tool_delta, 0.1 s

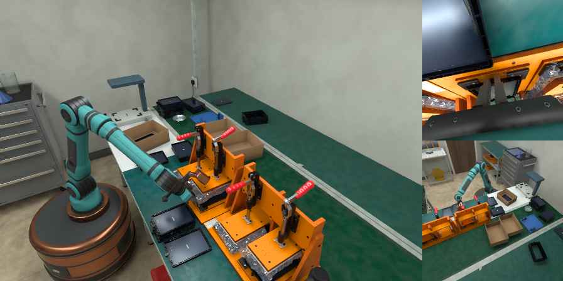R -93 926 914, 48 82 29, -52 0 86, 9. Base. Camera 967, -1 54 84, 100 1 0

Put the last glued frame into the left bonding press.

R502501502500499500521
